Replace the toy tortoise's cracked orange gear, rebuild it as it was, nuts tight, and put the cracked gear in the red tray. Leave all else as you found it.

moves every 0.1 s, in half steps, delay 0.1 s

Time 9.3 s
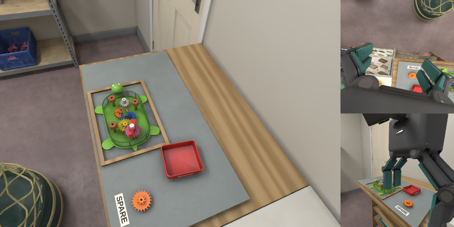C554 R456594236499600500481500598112e373534149

hold
R500500502 B501500505
B502500519
R502500504 B503500536
R501500506 B505500551
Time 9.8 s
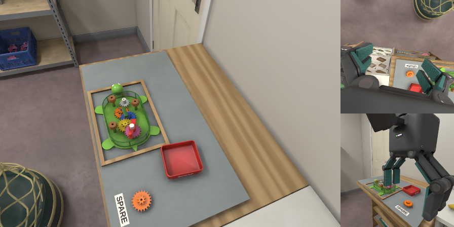C554 R459594243499600500477500597112e377534151

B507500560
R502500504 B507500564
B506500562
R498498502 B506500553
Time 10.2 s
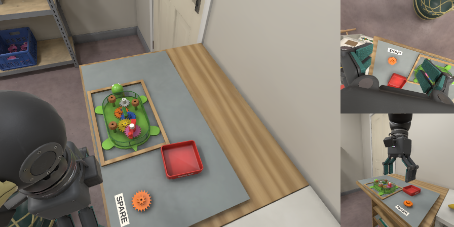C554 R468594277499600500460500592112e402534171

B505500540
R498498498 B502500523
R498498496
R497496494
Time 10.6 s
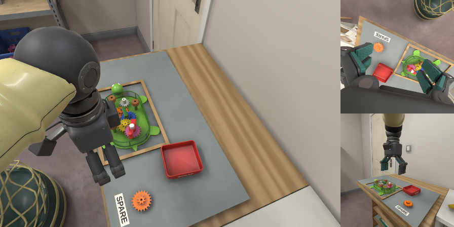C554 R469594296499600499451500587112e417533187

hold
hold
hold
hold
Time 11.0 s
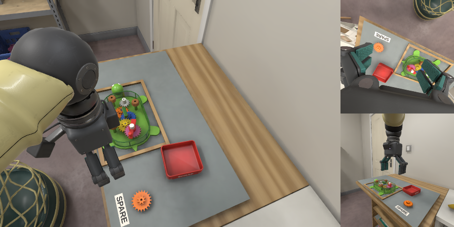C554 R469594295499600499451500587112e417534187

R503488514500522500491
R505478531502546498476
R509482553500568498500e499454554
R513492570500582500480e505446577
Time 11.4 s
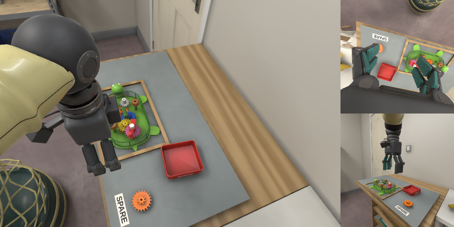C554 R470591299500600500473500596088e416530190

R518500582502590500500e505442591
R518504582502592500479e501444593
R515512578502592500500e499452594
R515526574500592500479e499458594
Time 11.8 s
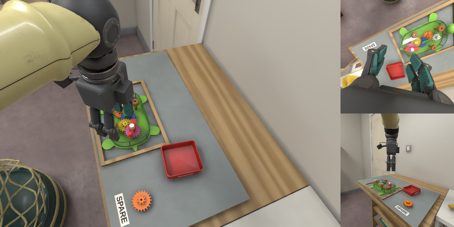C554 R474592316500600500540500592056e417518209

R514546564500590500500e500466586
R511562549502590500481e499474576
R507572531502590498500e496478566
R504572518502586498489e492480558
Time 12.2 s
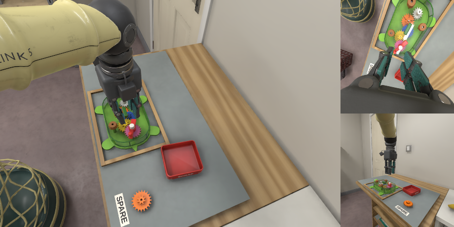C554 R477603329499600500589501545026e417510229

R501562510502570500500e494486544
R500546504500552500500e495490532
R500524498500528498500
hold
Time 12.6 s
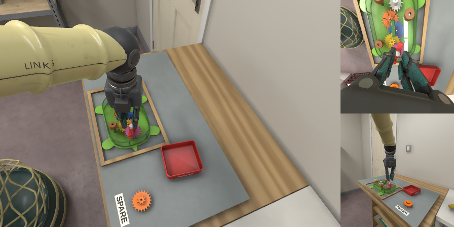C554 R477615331500600500600500499018e416507239

R498498500
hold
hold
R500514502500506500500
R500530504500512502500
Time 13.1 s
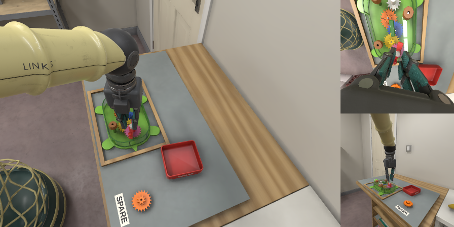C554 R477615331500600500600500498018e416506240

R500536504
R500532502500502500500e511510507
R500522500e508508501
R500512500e504504500
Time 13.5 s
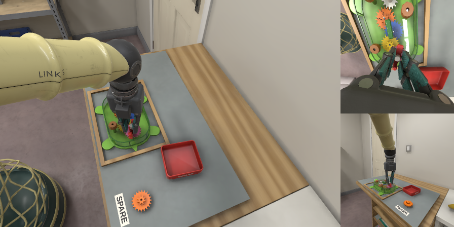C554 R477622331500600500600500492018e418508243

R500506500
hold
R498502500500500500482
hold
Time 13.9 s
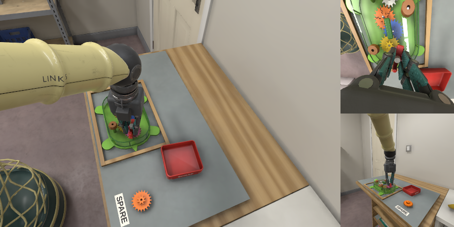C554 R477623331500600500600500492018e418508243

hold
hold
hold
hold
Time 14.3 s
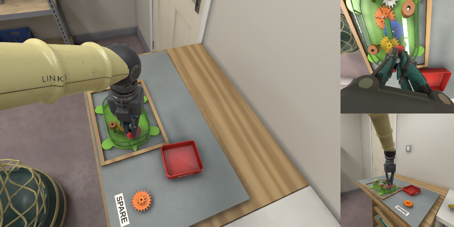C554 R477623331500600500600500493009e418508243

R500500502490500501500
R500500504480500502500
R499498506476502502500
R500498504478502500500
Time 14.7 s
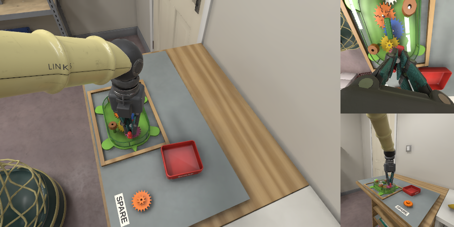C554 R477623332499600491600501492009e418507248

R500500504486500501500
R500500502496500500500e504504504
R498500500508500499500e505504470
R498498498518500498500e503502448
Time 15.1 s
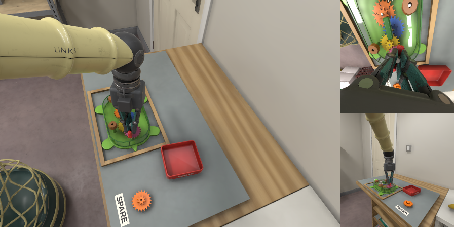C554 R477623332499599484600500492009e417507256

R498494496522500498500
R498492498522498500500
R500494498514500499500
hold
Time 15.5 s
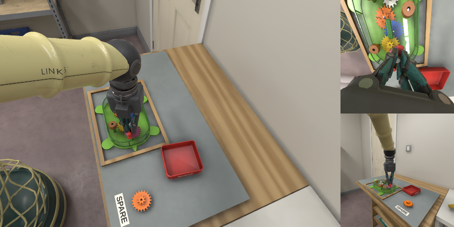C554 R477622332500600499600500492010e418507244

hold
R500500500500500500500
hold
R500500498
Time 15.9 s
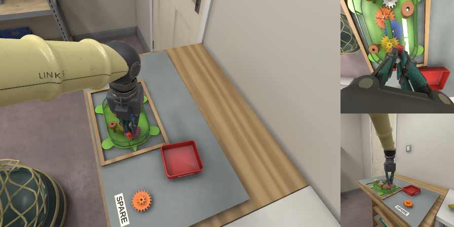C554 R477622331500600500600500492010e418508243

hold
R498498502
hold
hold
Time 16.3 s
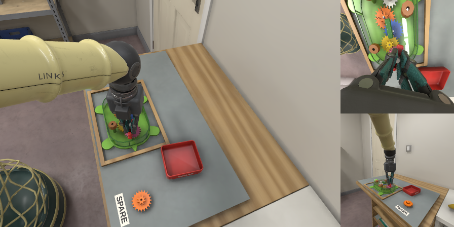C554 R477622331500600500600500492009e418508243

hold
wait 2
R500484502
R498470496
R490466463
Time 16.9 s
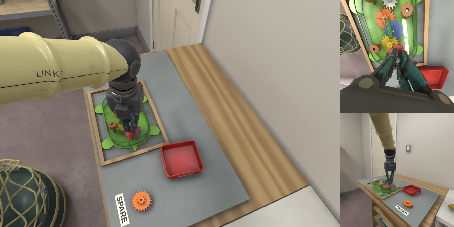C554 R477621331500600500600500492009e417507243

R483472426e473488425
R480484398e469496401
R477502385e468500398
R476528391e475506409
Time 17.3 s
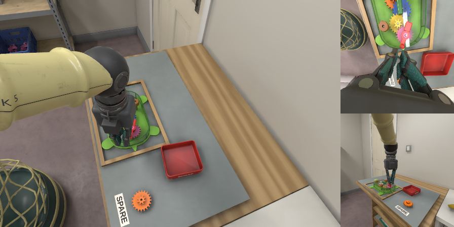C554 R474615314501600501600500492009e411505228

R479554404e487514428
R486580436e507520465
R493590467e524522496
R497572488e523516510
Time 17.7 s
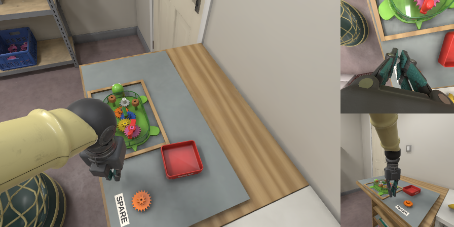C554 R470628296500600500600500492009e409508212

R498542496
R498516500
hold
hold
